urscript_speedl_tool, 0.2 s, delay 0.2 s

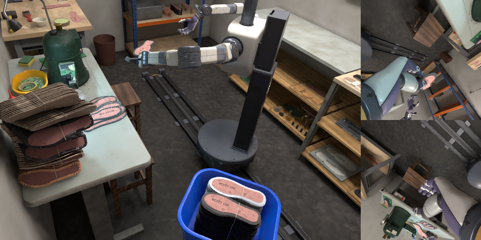R 42 792 1968, -92 6 -38, 1 99 12, 46, tips 15 16 124, 21 77 125, 4 78 126, -12 78 122, -28 80 109. L -187 782 1487, -22 -11 97, 4 -99 -10, 0, tips 16 -36 124, 22 -50 125, 5 -50 123, -12 -50 121, -28 -49 109. Base. Camera 1706, 4 65 76, 100 -6 0

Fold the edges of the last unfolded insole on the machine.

speedl(in_tool([-0.075, -0.024, 0.095, 0.15, -0.43, -0.05]), a=5) # right
rq_move(133) # right
set_thumb([0.000, 0.000, 0.000]) # right
set_index([0.000, 0.000, 0.000]) # right
set_middle([0.000, 0.000, 0.000]) # right
set_ring([0.000, 0.000, 0.000]) # right
set_little([0.000, 0.000, 0.000]) # right
speedl(in_tool([-0.117, -0.028, 0.248, -0.05, -0.41, -0.05]), a=5) # left
rq_move(254) # left
set_thumb([0.000, 0.000, 0.000]) # left
set_index([0.000, 0.000, 0.000]) # left
set_middle([0.000, 0.000, 0.000]) # left
set_ring([0.000, 0.000, 0.000]) # left
set_little([0.000, 0.000, 0.000]) # left
set_base([0.000, 0.000, 0.00])
